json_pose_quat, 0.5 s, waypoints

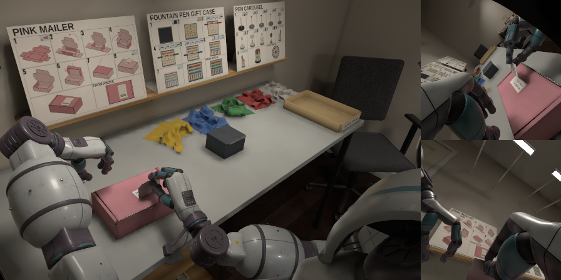R 708 48 148, 96 -5 -28, 26 -26 93, 0, tips 22 44 152, 26 62 154, 9 56 79. L 847 151 139, 25 -27 -93, 12 96 -24, 25, tips 21 -35 153, 30 -81 155, 6 -81 154. Base. Camera 109 525 763, 55 -65 -52, -72 -69 10
{"right": {"position": [0.708, 0.048, 0.148], "rotation": [0.382, 0.644, 0.474, 0.463], "gripper": 0.000, "thumb": [0.022, 0.044, 0.152], "index": [0.026, 0.062, 0.154], "middle": [0.009, 0.056, 0.079]}, "left": {"position": [0.847, 0.151, 0.139], "rotation": [0.135, 0.045, 0.981, -0.129], "gripper": 0.025, "thumb": [0.021, -0.035, 0.153], "index": [0.030, -0.081, 0.155], "middle": [0.006, -0.081, 0.154]}, "base": [0.000, 0.000, 0.000]}

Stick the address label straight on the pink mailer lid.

{"right": {"rotation": [0.383, 0.644, 0.474, 0.463], "thumb": [0.023, 0.050, 0.150], "index": [0.027, 0.057, 0.152], "middle": [0.009, 0.055, 0.079]}, "left": {"position": [0.811, 0.134, 0.107], "rotation": [0.134, 0.045, 0.982, -0.129], "middle": [0.006, -0.080, 0.154]}}
